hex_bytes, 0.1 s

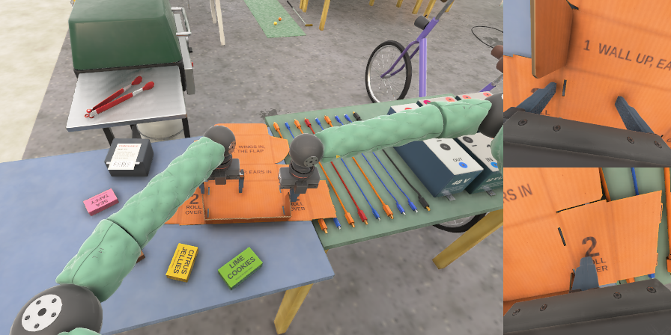R 167 733 531, 0 100 0, 100 1 7, 0. L -61 745 564, 0 100 0, 100 0 7, 110. Base. Camera 759, 4 75 66, 100 -5 0

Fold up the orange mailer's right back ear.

8DC8707F3800800800FFF800800800800800800000800800800
